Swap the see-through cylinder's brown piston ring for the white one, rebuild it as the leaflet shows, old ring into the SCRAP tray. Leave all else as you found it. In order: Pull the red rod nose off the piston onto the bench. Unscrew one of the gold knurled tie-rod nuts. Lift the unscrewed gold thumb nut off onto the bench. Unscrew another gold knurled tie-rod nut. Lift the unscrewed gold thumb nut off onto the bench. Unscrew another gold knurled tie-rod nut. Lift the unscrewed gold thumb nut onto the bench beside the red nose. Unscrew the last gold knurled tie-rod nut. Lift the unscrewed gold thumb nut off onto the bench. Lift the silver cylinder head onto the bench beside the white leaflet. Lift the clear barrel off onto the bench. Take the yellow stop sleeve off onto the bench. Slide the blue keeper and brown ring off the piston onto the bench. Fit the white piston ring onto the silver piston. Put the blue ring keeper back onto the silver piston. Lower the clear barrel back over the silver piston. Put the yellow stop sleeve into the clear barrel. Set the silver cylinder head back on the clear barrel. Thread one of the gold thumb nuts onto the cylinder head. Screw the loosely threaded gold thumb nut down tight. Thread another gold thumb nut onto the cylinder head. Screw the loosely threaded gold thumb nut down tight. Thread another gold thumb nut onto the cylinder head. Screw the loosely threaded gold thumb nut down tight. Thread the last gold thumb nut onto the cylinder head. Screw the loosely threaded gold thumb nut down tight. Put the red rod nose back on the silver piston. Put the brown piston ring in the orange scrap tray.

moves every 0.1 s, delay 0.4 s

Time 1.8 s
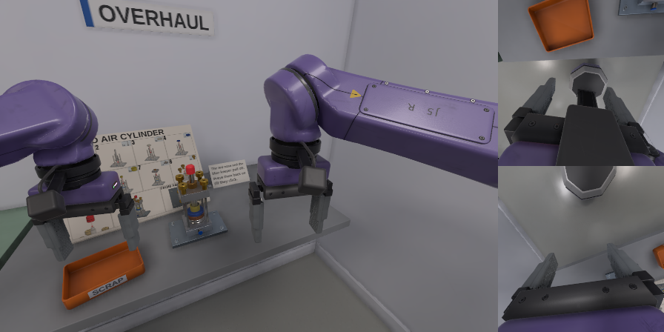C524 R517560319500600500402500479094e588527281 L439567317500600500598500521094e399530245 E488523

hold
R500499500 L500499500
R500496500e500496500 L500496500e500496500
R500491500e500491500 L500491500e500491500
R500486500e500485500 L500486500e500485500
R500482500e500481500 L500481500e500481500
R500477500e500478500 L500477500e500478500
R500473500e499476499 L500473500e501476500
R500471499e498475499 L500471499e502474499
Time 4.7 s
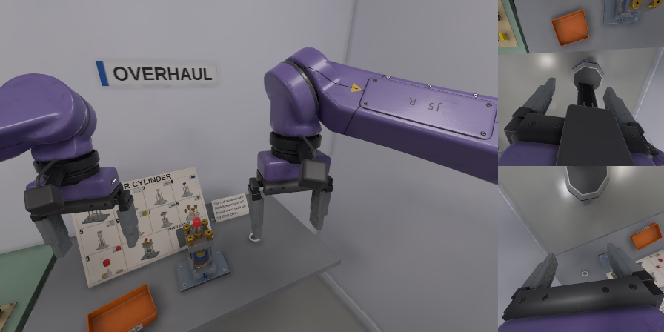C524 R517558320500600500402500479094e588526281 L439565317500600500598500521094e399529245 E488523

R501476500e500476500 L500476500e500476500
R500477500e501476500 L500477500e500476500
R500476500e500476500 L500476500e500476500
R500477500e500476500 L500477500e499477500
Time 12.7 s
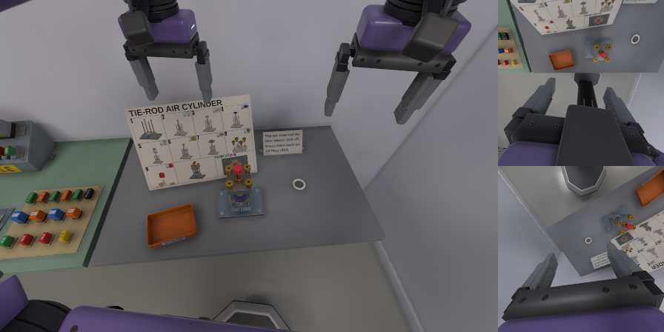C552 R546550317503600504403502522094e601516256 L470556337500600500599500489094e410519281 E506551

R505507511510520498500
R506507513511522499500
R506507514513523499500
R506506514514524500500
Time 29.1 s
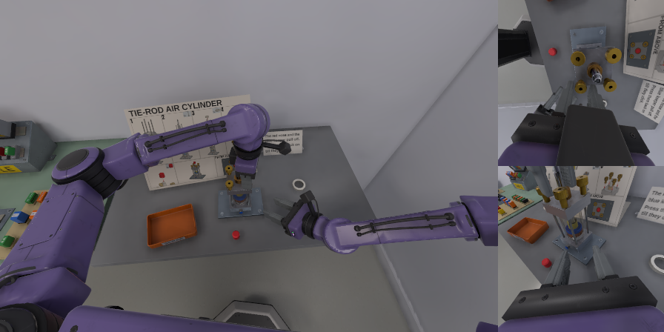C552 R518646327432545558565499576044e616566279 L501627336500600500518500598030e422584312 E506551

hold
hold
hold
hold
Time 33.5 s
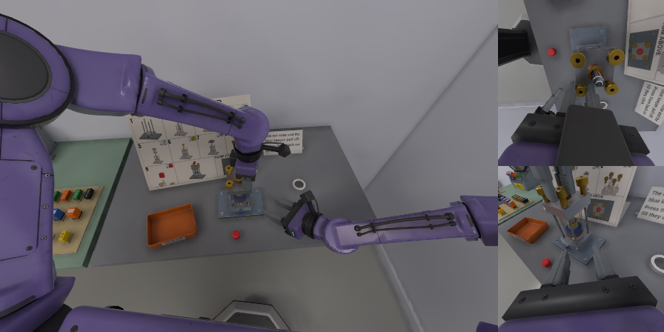C552 R518646327432545558565499576044e617566278 L501628336500600500517500598022e444525298 E506551

L500499499e505497497
hold
L501500500500514500500
L500500500500537500500
L500500500500557500500
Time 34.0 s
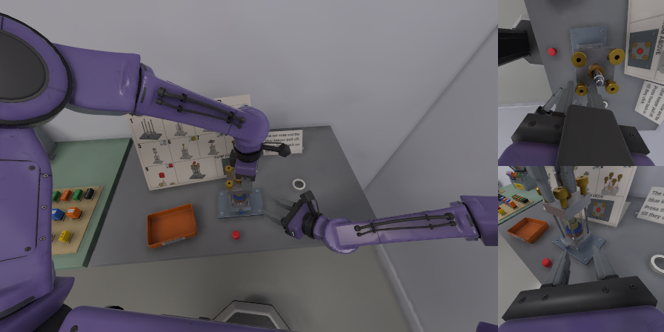C552 R518646327432545558565499576044e616566279 L501627336500600500518500598030e444524297 E506551

L499500500500566500500
L499500500500569500500e477522515
L500500500500569500500
L500500500500569500500e479526515
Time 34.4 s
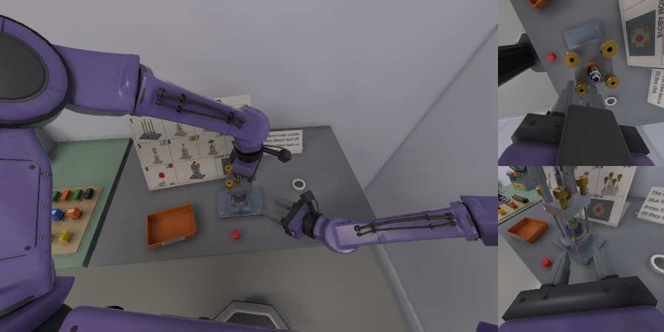C552 R518646327432545558565499576044e616566279 L501627336500600500545500589030e443525298 E506551

L500500500500568500500
L499501500500568500500e483526512
L500501500500568500500
L500500500500568500500e487526509
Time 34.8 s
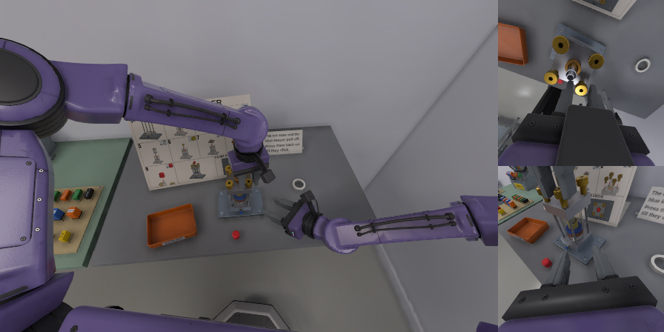C552 R518646327432545558565499576044e617566279 L502627336500600500598500521030e435532303 E506551

L500500500500568500500
L500500500500568500500e489526507
L500500500500568500500
L500500500500569500500e491524505
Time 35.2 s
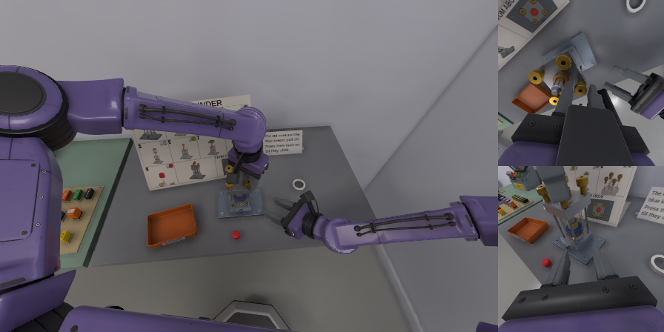C552 R518646327432545558565499576044e617566279 L502628336500600500577500436030e428542308 E506551

L500500500501569500500
L500500500500568500500e494524504
L500500500500568500500
L500500500500568500500e495525503
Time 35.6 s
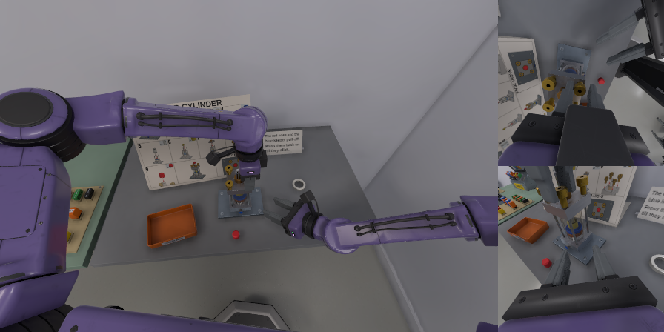C552 R518646327432545558565499576044e616566279 L502627336500600500499500400030e424551310 E506551

L500500500500569500500
L500501499500569500500
L500500500500568500500e497522501
L500500500500568499500
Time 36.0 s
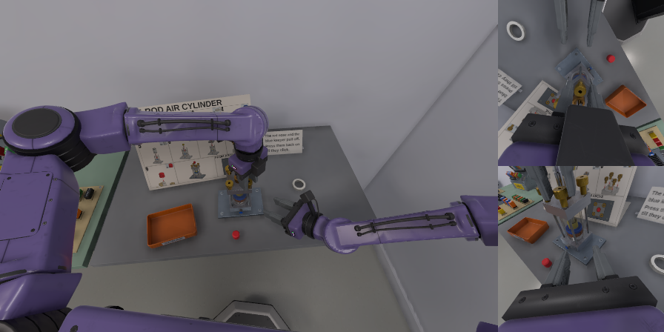C552 R518646327432545558565499576044e616566279 L501627336500600499421500439030e422560312 E506551

L500500500500568499500
L500500500500569500500e500520500
L500500500501569500500
L500501500500568500500e502527499
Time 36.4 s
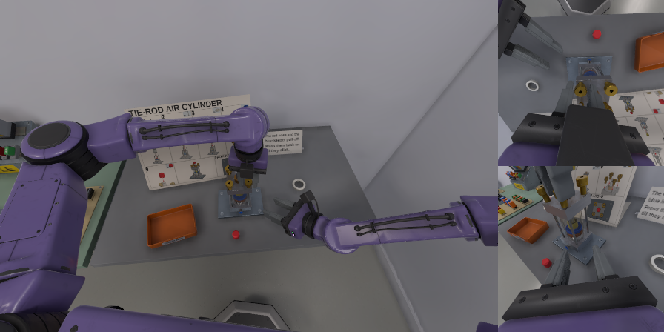C552 R518646327432545558565499576044e616566279 L501627336500600500403500524030e421568313 E506551

L500500500500568500500e502527498
L500501499500555500500
L500500500500531500500
L500500500500511500470
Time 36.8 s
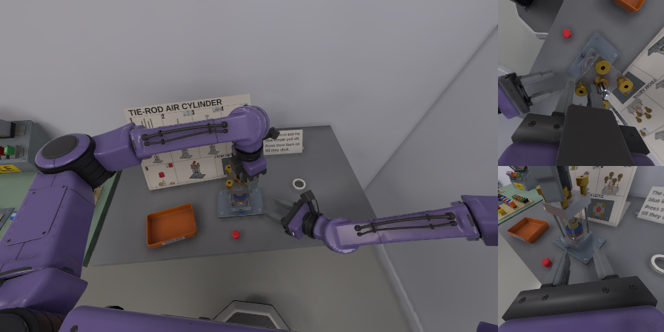C552 R518646327432545558565499576044e617566279 L501627336500600500458500591030e421575313 E506551

hold
hold
hold
L500500498500486500500
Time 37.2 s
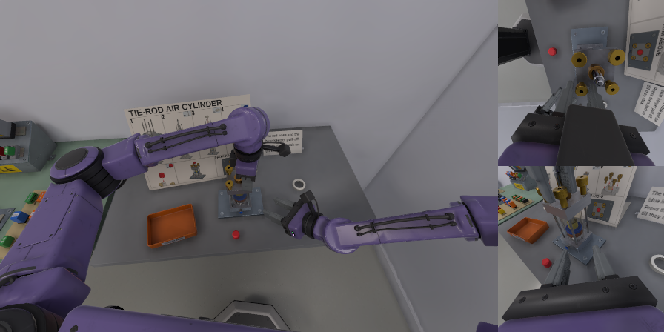C552 R518646327432545558565499576044e617566279 L501627336500600500517500599030e422583312 E506551

L500500498500463500500e499491501
L500500498500442500500
L500500498500433500500e498483501
L500500498500431500500
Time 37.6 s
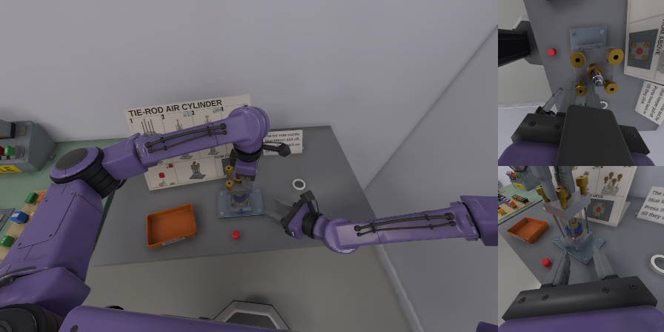C552 R518646327432545558565499576044e616566278 L501627336500600500517500599022e422583312 E506551

L500500499500430500500e499479501
L500500499500430500500
L500500499500430500500e501479500
L500500499500431500500
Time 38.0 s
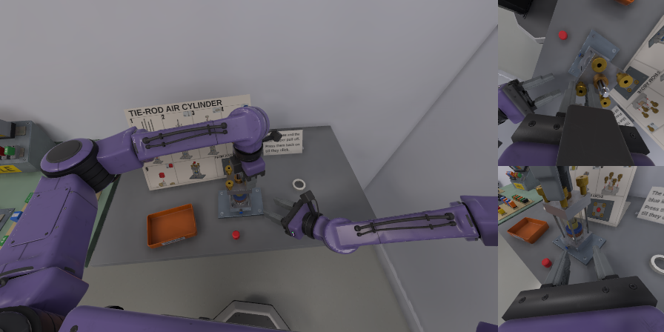C552 R518646327432545558565499576044e617566279 L501627336500600500448500586022e421578312 E506551

L500500499500431500500e501482499
L500500499499431500500
L500500499499431500500e502480498
L500500499500431500500
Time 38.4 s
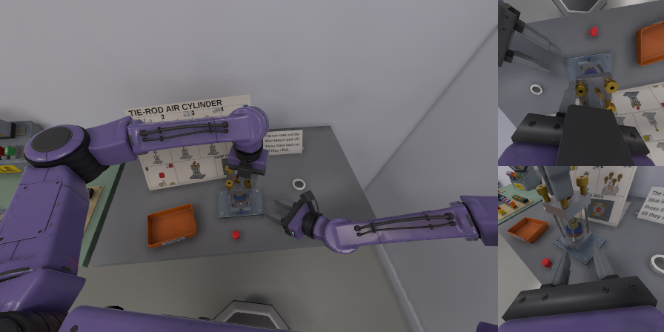C552 R518646327432545558565499576044e616566279 L501627336500600500401500512022e421570313 E506551

L500500499500431500500e504479497
L500500499500432500500
L500500498500432500500e505479496
L500500498500431500500
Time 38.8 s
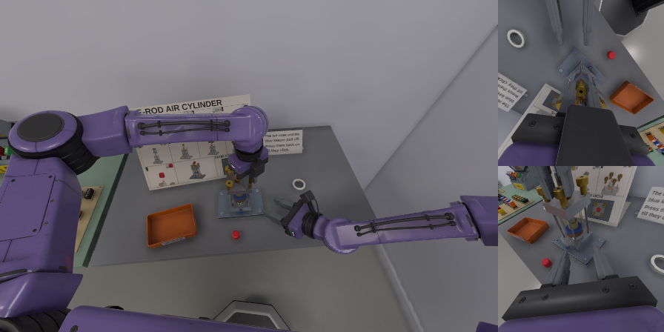C552 R518646327432545558565499576044e616566279 L502627336500600500429500430022e422562312 E506551

L500500498500431500500e508477495
L500500498500431500500
L500500498499432500500e510478493
L500500498499432500500
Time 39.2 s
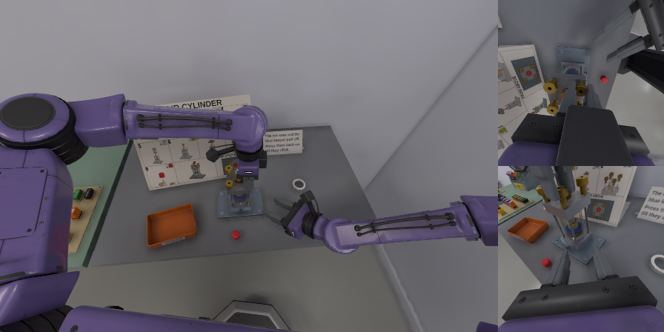C552 R518646327432545558565499576044e616566278 L502627336500600500510500401022e423554311 E506551

L500500498499432500500e513477491
L500500498499431500500e515477491
L500500498499431500500
L500500498500431500500e518476488
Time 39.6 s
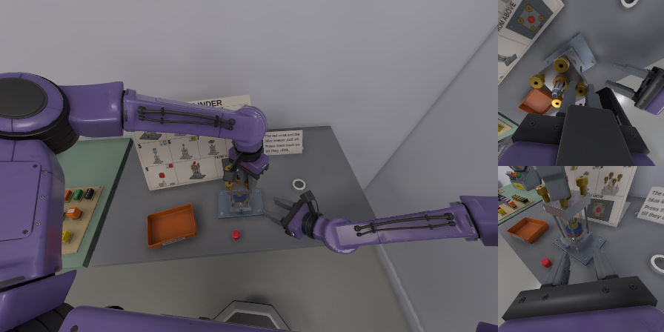C552 R518646327432545558565499576044e616566279 L502627336500600500584500446022e427544308 E506551

L500500498500432500500
L500500498500432500500e522478486
L500500498500432500500
L500500498500445500500
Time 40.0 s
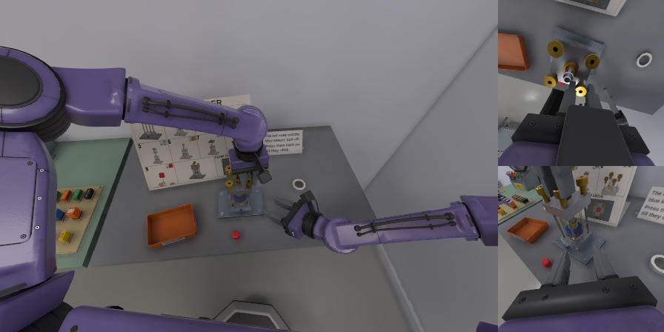C552 R518646327432545558565499576044e617566278 L502627336500600500594500533022e433535305 E506551

L500500498500468500500
hold
hold
hold
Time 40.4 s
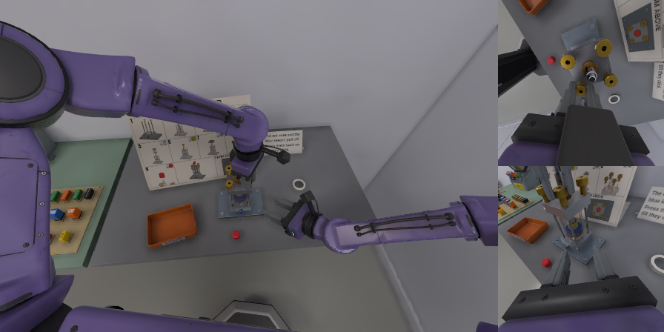C552 R518646327432545558565499576044e617566279 L501627336500600500535500594022e441527299 E506551

L501500498500501500510e505498498
L501500498500505501509e507497497
L501500499500526501500
L500500500500549500500
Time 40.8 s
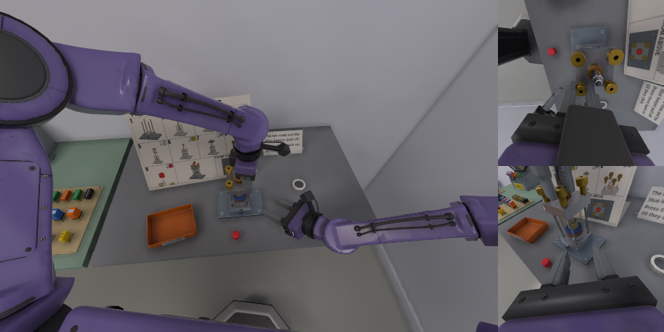C552 R518646327432545558565499576044e616566278 L501627336500600500517500599022e444524297 E506551

L500501500500564499500
L499501500500568500500e476520515
L499500500500568500500
L500499500500568500500e478525515
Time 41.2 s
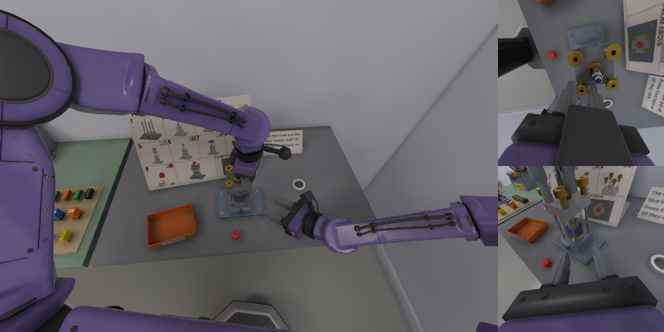C552 R518646327432545558565499576044e616566279 L502627336499600500536500593031e445524297 E506551

L500499500500568500500
L500500500500569500500e482526513
L500501500500569500500
L500501500500568500500e485526510
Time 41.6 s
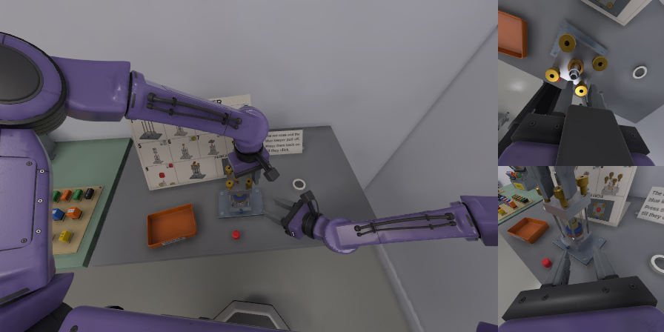C552 R518646327432545558565499576044e617566279 L502627336500600500595500532031e437531302 E506551

L500500500500568500500
L500500500500568500500e488525508
L500500500500569500500
L500501500500568500500e490524506
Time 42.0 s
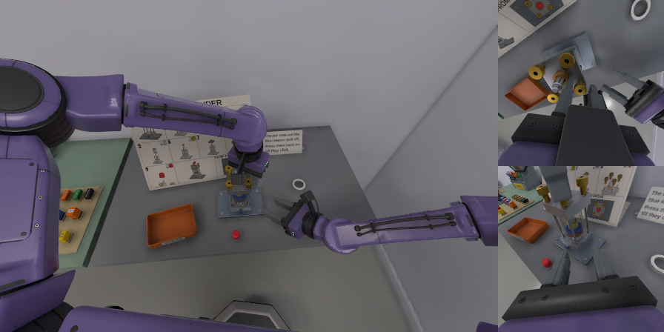C552 R518646327432545558565499576044e617566279 L502627336500600500584500445031e430540307 E506551

L500500500500568500500
L500500500500568500500e493525505
L500500500500569500500
L500500500501569500500e493524503
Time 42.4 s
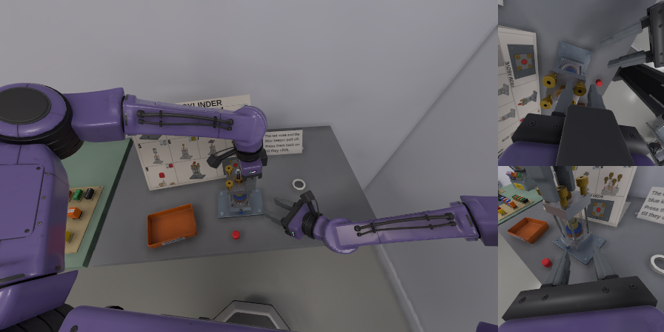C552 R518646327432545558565499576044e616566279 L501627336500600500510500400031e425549310 E506551

L500500500501568500500
L500500500500568500500e496523502
L500500499500568500500
L500501499500569500500e497522501
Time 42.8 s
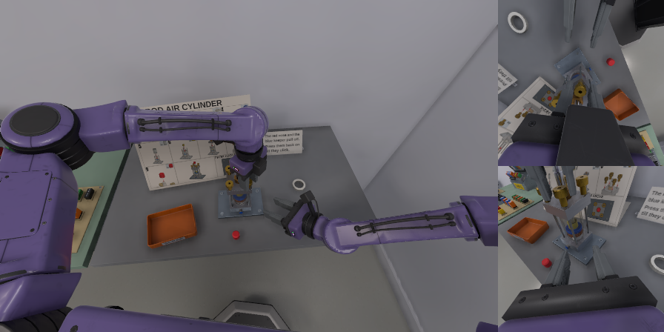C552 R518646327432545558565499576044e616566279 L502627336500600499428499430031e423558312 E506551

L500500500500569500500
L500500500500569500500e499522501
L500500500500568500500
L500501499500568500500e499525499
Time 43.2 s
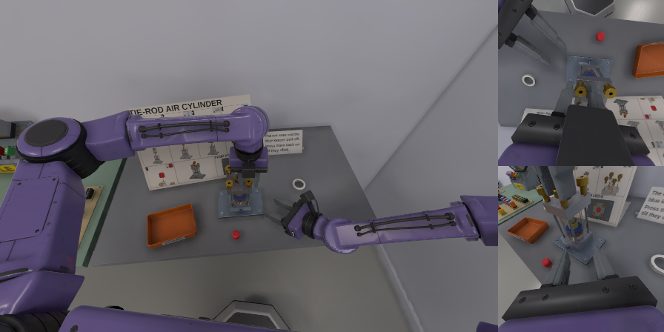C552 R518646327432545558565499576044e616566279 L502627336500600500401500512031e421566313 E506551

L500500500500568500500e503528499
L500500500500565500500
L500501500500544500500
L500500500500520500470
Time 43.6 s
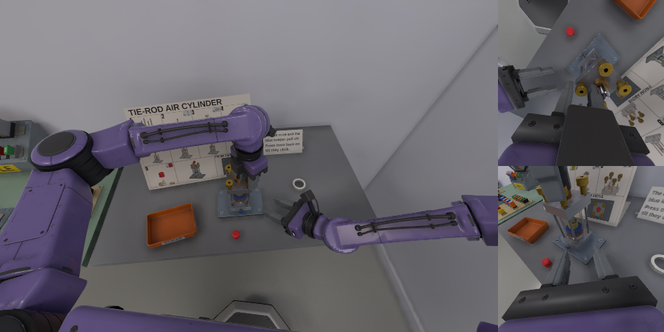C552 R518645327432545558565499576044e617565278 L501626336500600500448500585031e421573313 E506551

hold
hold
hold
L500500498499496500500
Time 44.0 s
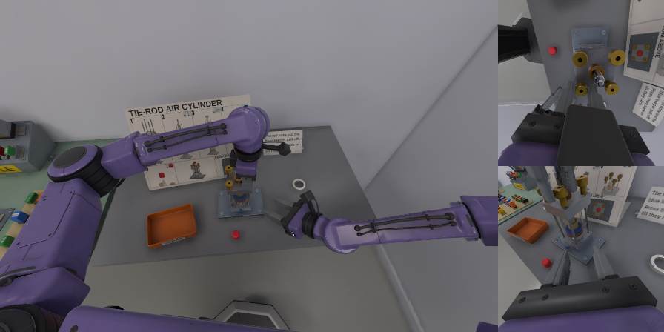C552 R518646327432545558565499576044e617566279 L502627336500600500517500599031e422582312 E506551

L500500498499475500500e501495501
L500500498499451500500
L500500498499436500500e498483501
L500500498500431500500
L500500498500430500500e500481501
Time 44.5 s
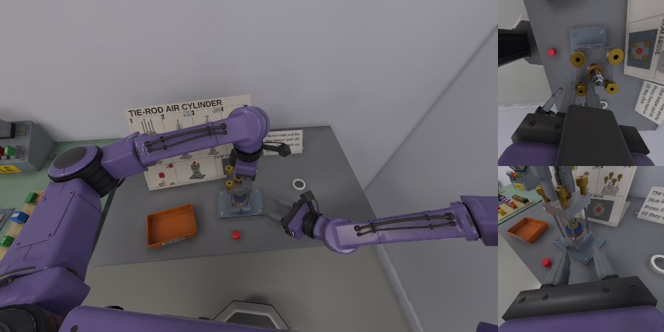C552 R518646327432545558565499576044e616566278 L501627336500600500517500599022e421582312 E506551

L500500498500430500500
L500500498499431500500e501479500
L500500498500431500500
L500500498500430500500e502478499
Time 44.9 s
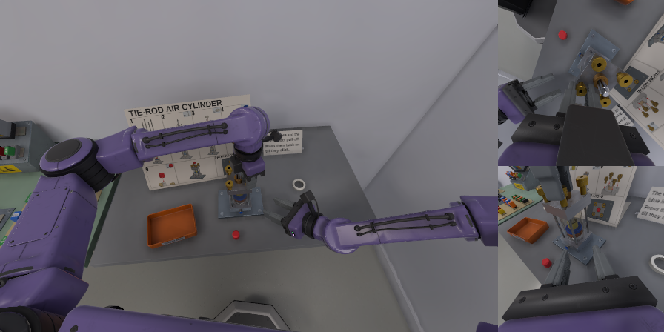C552 R518646327432545558565499576044e617566279 L502627336500600500448500586022e421577313 E506551

L500500498500430500500e503481499
L500500498499430500500
L500500498499430500500e505478498
L500500498500430500500
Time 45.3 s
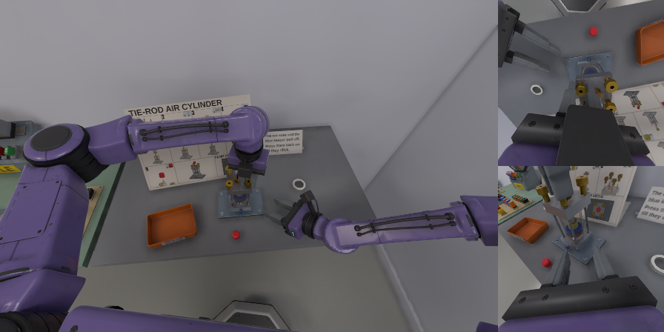C552 R518646327432545558565499576044e617566279 L502627336500600500401500513022e421568313 E506551

L500500498500430500500e506479497
L500500498500431500500
L500500498500431500500e507477495
L500500498500430500500e508477495
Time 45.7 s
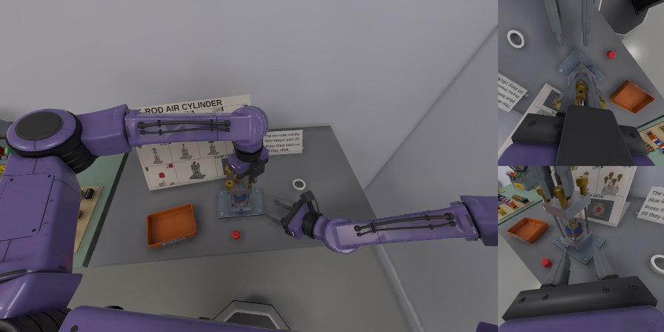C552 R518646327432545558565499576044e617566278 L502627336500600500428500430022e422560312 E506551

L500500498500430500500
L500500498500430500500e510476493
L500500498500430500500
L500500498500430500500e513476491
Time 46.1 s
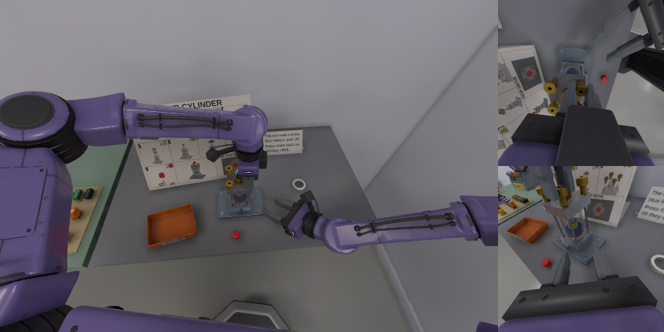C552 R518646327432545558565499576044e617566278 L502627336500600500509500400022e424552310 E506551

L500500498500430500500
L500500498500430500500e516476489
L500500498500430500500
L500500498500431500500e520477487
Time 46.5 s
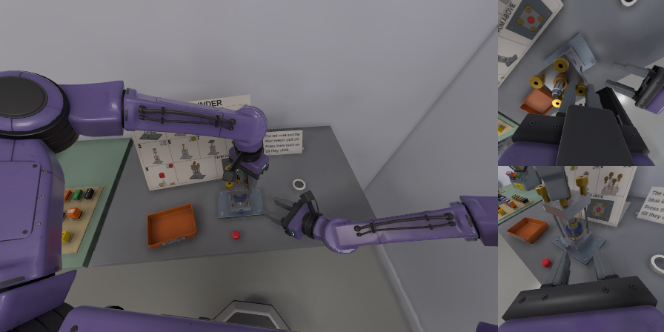C552 R518646327432545558565499576044e617566278 L502627336500600500584500445022e428543308 E506551

L500500498500431500500
L500500498500430500500e523479484
L500500498500434500500
L500500498500455500500
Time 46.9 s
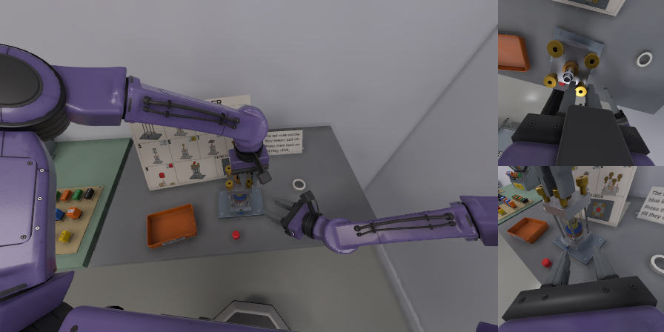C552 R518646327432545558565499576044e617566278 L502627336500600500595500532022e434534304 E506551

L500500498500479500500
L500500498500494500500
hold
hold
